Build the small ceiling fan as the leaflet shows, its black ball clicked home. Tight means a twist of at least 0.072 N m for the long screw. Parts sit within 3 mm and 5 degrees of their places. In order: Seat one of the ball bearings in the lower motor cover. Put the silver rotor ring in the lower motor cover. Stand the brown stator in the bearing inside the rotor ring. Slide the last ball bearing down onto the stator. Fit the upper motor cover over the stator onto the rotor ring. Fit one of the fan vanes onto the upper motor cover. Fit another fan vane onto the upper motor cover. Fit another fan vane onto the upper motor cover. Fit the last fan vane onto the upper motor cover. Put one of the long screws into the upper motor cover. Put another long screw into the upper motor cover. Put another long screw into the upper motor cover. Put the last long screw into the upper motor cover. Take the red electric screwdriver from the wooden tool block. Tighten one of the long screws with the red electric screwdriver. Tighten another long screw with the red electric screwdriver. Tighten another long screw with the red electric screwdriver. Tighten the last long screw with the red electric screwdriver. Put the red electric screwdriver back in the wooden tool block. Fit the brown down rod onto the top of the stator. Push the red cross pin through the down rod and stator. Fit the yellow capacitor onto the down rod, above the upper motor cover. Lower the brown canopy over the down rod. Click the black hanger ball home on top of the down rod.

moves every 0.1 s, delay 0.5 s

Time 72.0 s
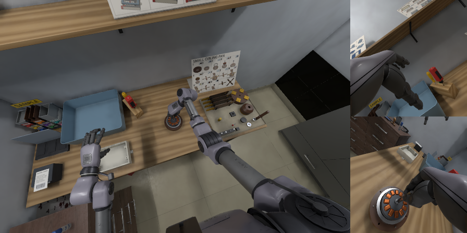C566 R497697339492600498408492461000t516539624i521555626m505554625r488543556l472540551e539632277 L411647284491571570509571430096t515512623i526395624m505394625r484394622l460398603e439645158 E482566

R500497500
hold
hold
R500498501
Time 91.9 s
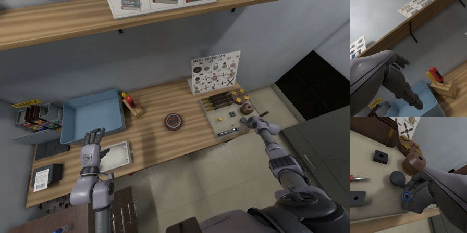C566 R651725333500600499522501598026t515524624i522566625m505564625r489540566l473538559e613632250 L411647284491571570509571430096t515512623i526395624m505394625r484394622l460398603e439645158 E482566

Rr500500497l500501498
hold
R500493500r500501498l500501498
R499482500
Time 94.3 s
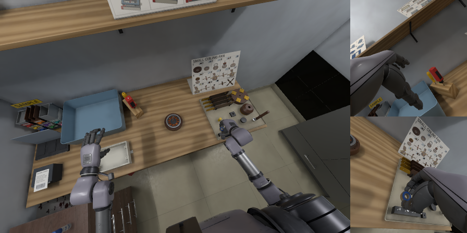C566 R579694314501600502498498600024t515525624i522565625m505563625r488542556l472540551e605640211 L411647284491571570509571430096t515512623i526395624m505394625r484394622l460398603e440645158 E482566

hold
B501500503
B503501514
B506502528
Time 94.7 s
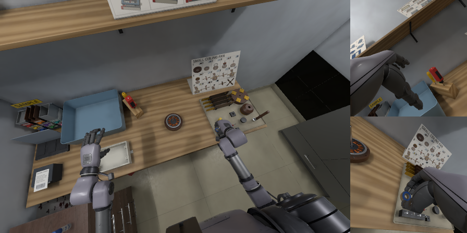C566 R572692312501600502496498600024t515525624i522565625m505563625r488542556l472540551e595645208 L411647284491571570509571430096t515512623i526395624m505394625r484394622l460398603e439645158 E482566

B510502543
B512503555
B514504564
B516504570
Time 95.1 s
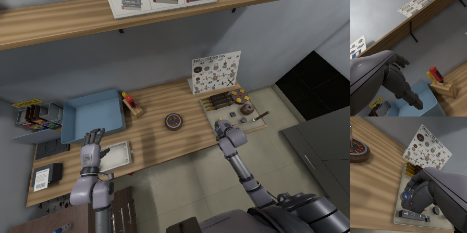C566 R571692312501600502495498600024t515525624i522565625m505563625r488542556l472540551e595645208 L410647284491571570510571430096t515512623i526395624m505394625r484394622l460398603e439645158 E482566

B517504574
B516504571
B515504567
B513504560
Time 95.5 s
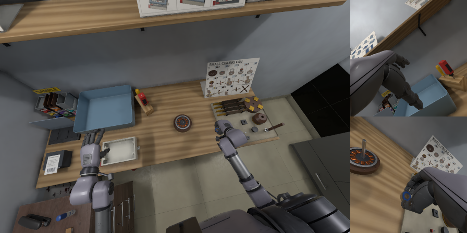C566 R564692314501600502493498600024t515525624i522565625m505563625r488542556l472540551e589646208 L403648282489571570511571430096t515512623i526395624m505394625r484394622l460398603e434646157 E482566

B511503551
B509502540
B506501525
B502500510
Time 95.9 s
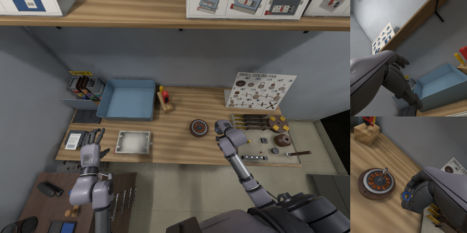C566 R568686316501600502493498600024t515525624i522565625m505563625r488542556l472540551e594639210 L408641283489571570512571430096t515512623i526395624m505394625r484394622l460398603e439639158 E482566

hold
hold
hold
hold
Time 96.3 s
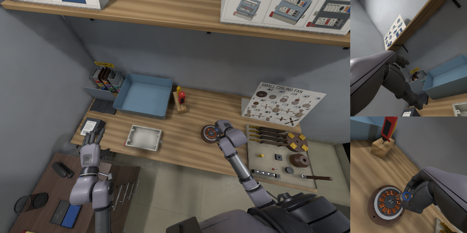C566 R572691316501600502495498600024t515525624i522565625m505563625r488542556l472540551e596645211 L411647287490571570510571430096t515512623i526395624m505394625r484394622l460398603e441645160 E482566

hold
hold
R498501500
R497502501500499500500
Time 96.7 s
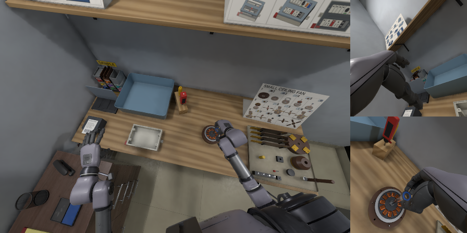C566 R573691315501600502496498600024t515525624i522565625m505563625r488542556l472540551e596645211 L412647287491571570509571430096t515512623i526395624m505394625r484394622l460398603e441645161 E482566

R497502501
hold
hold
hold
R501501500
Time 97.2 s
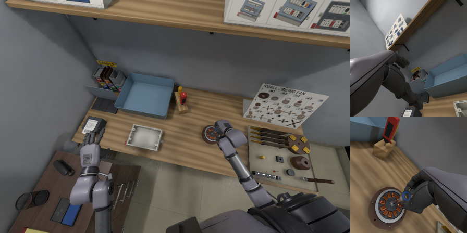C566 R573692315501600502496498600024t515525624i522565625m505563625r488542556l472540551e596645211 L412647287491571570509571430096t515512623i526395624m505394625r484394622l460398603e441645161 E482566

R501503500499500501500
R500504500
R500504500
R500505499
R500506499
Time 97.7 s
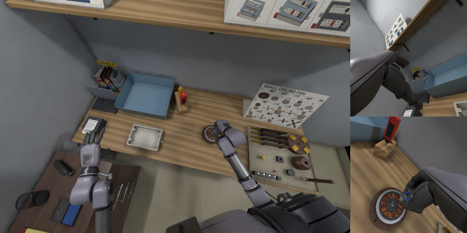C566 R572692315501600502495498600024t515525624i522565625m505563625r488542556l472540551e595646211 L412647287491571570509571430096t515512623i526395624m505394625r484394622l460398603e441645161 E482566

R500506500
R500505501
R500503500
hold
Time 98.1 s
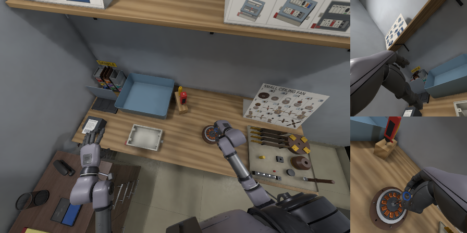C566 R573694315500600501495499600024t515525624i522565625m505563625r488542556l472540551e595646212 L412647287491571570509571430096t515512623i526395624m505394625r484394622l460398603e441645161 E482566

Rt500513497m500492497r500501500
hold
hold
R500509500
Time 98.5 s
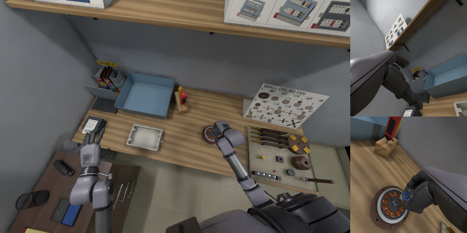C566 R573696315500600501495499600024t515525624i522565625m505563625r488542556l472540551e594646211 L412647287491571570509571430096t515512623i526395624m505394625r484394622l460398603e441645161 E482566

R500518500
R500522500
R500523500
R500524501
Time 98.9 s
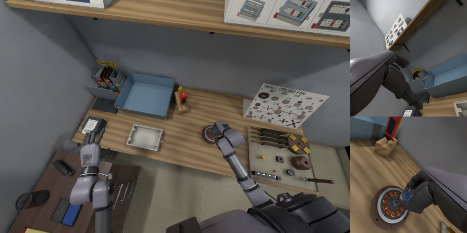C566 R573696315500600501495499600024t514525624i522564625m505563625r488543556l472540551e594646211 L412647287491571570509571430096t515512623i526395624m505394625r484394622l460398603e441645161 E482566

R500522500
R500518500
R500513500
R500507500
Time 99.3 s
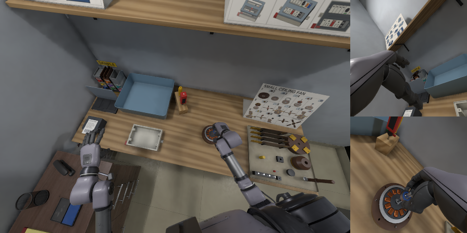C566 R573704315500600501495499600024t514525624i522564625m505563625r488543556l472540551e592647211 L412647287491571570509571430096t515512623i526395624m505394625r484394622l460398603e441645161 E482566

R500502500
hold
hold
Rt501507499i500497499m500496498
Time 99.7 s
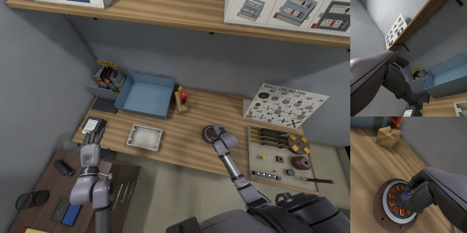C566 R573713315500600501495499600024t514525624i522564625m505563625r488543556l472540551e588648212 L412647287491571570509571430096t515512623i526395624m505394625r484394622l460398603e441645161 E482566

Rt501500500i500499500m500499500
Rt500499500i500501500m500501500
Ri500501500
Rt499500500i500501500m500501500
Rt500499500i500502500m500501500
Rt500495500i501505500m500506500
Rt501492500i501510500m500512500r500498504l500499504
Rt501494500r500499505
Rt501497500m500506500r500499505l500499504
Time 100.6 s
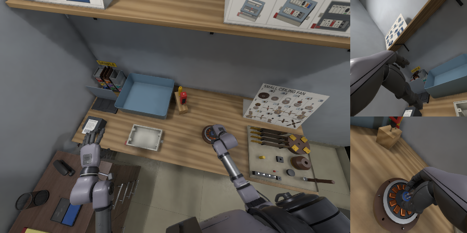C566 R573714315500600501495499600027t514523624i522565625m505564625r488543556l472540551e587648212 L412647287491571570509571430096t515512623i526395624m505394625r484394622l460398603e441645160 E482566

Rt500501500r500499505l500499504
Rt500501500r500499504l500499504
Rr500499504l500499504
Rl500499502
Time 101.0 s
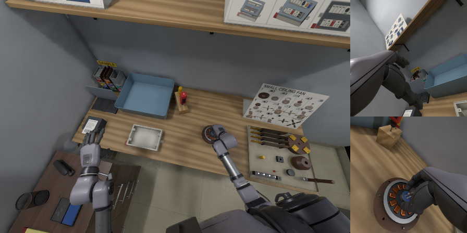C566 R573714315500600501495499600037t514519624i523571625m505570625r488543557l472540551e587648212 L412647287491571570509571430096t515512623i526395624m505394625r484394622l460398603e441645161 E482566

hold
hold
R500489500
R500477500
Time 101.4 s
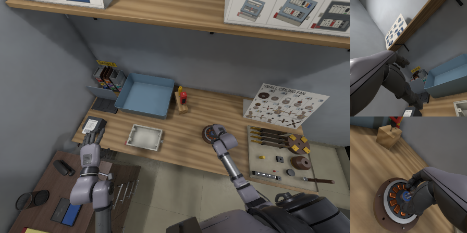C566 R573714315500600501495499600044t515517624i523576625m505576625r489541564l473539557e587648212 L412647287491571570509571430096t515512623i526395624m505394625r484394622l460398603e441645161 E482566

R500467501
R501462500
R504459499500501499500
R511464498501503499500
R526478495502507499500
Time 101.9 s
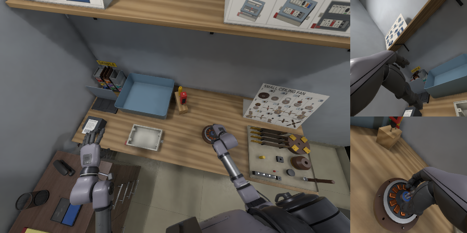C566 R572712315500600501495499600044t515517624i523576625m505576625r489541566l473538559e588648212 L412647287491571570509571430096t515512623i526395624m505394625r484394622l460398603e441645161 E482566

R542495492504510498500
R549503490505512497500
R549505489505512497500
R547505490505512497500
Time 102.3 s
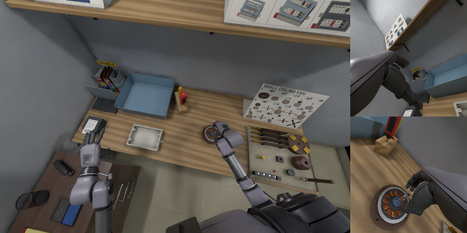C566 R573697315501600502496498600044t515517624i523576625m505576625r489541566l473538559e594646211 L412647287491571570509571430096t515512623i526395624m505394625r484394622l460398603e441645160 E482566

R550505490505512497500
R548505490505512497500
R548505490505513497500
R546505491505512498500
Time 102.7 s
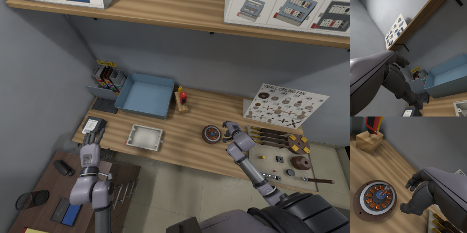C566 R589692312504600506509493599044t515517624i523576625m505576625r489541566l473538559e612635208 L412647287491571570509571430096t515512623i526395624m505394625r484394622l460398603e441645160 E482566

R543504492505511498500
R535503493504509498500
R523502495503507498500
R512502497
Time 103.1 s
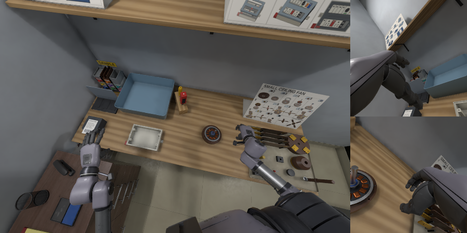C566 R610693308510599512526486595044t515517624i523576625m505576625r489541566l473538559e629619208 L412647287491571570509571430096t515512623i526395624m505394625r484394622l460398603e441645160 E482566

hold
R500500500
hold
B499499500
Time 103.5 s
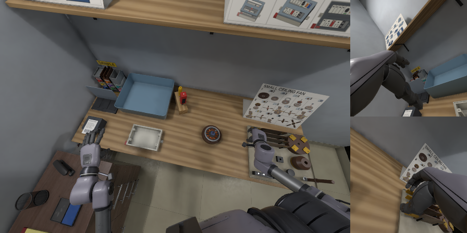C566 R628695304515597517540478589044t515517624i523576625m505576625r489541566l473538559e637608211 L412647287491571570509571430096t515512623i526395624m505394625r484394622l460398603e441645160 E482566

B495492500
B488479501
B481466502
B475456502
B474454502
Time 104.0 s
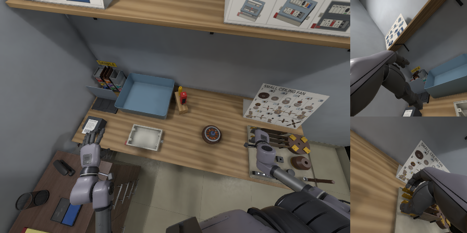C566 R632695304517597518543476587044t515517624i523576625m505576625r489541566l473538559e637608211 L412647287491571570509571430096t515512623i526395624m505394625r484394622l460398603e441645161 E482566

B477460502
B482470502
B491484501
hold
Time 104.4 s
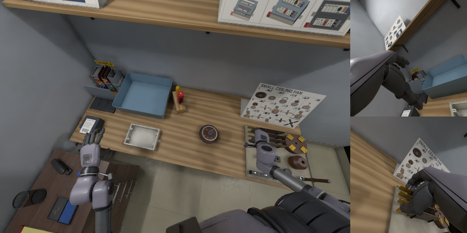C566 R629692300517597518542476588044t515517624i523576625m505576625r489541566l473538559e637604208 L410643282490571570510571430096t515512623i526395624m505394625r484394622l460398603e441641155 E482566

hold
hold
hold
hold
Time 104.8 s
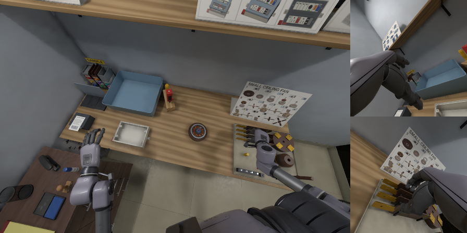C566 R632696297518597518543476587044t515517624i523576625m505576625r489541566l473538559e637609205 L412648281491571570510571430096t515512623i526395624m505394625r484394622l460398603e440646154 E482566

hold
hold
R502500500
R510500498500501498500t500497500i500503500m500503500
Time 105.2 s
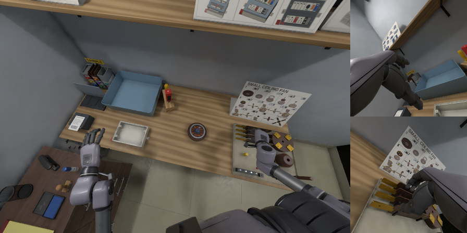C566 R632696300517597518542477587044t515517624i523576625m505576625r489541566l473538559e638608208 L413647283490571570510571430096t515512623i526395624m505394625r484394622l460398603e442646156 E482566

R521500495500503497500
R534501492500505495500
R543501491501508494500
R547500491503511495500
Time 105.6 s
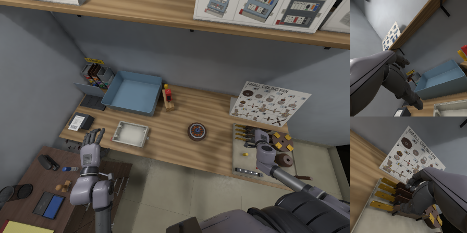C566 R632696300517597518542477587044t515517624i523576625m505576625r489541566l473538559e638608208 L413647283490571570510571430096t515512623i526395624m505394625r484394622l460398603e442646156 E482566

R548500490504512495500
R549500490505512496500
R549500490506513497500
R549500491506513498500
